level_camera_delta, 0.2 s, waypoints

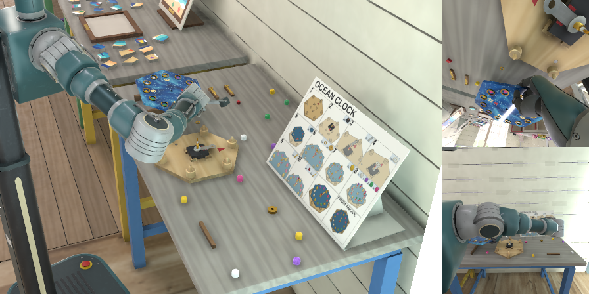R -122 937 1696, -22 1 98, -16 99 -5, 0, tips 25 67 104, 21 84 126, 5 39 63, -15 83 124, -21 38 54. Base. Camera 1049, 0 55 83, 100 0 0

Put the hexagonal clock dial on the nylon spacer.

R540474402498498498500t502507494i499485499m500501502r500489499l500500500 B500500501
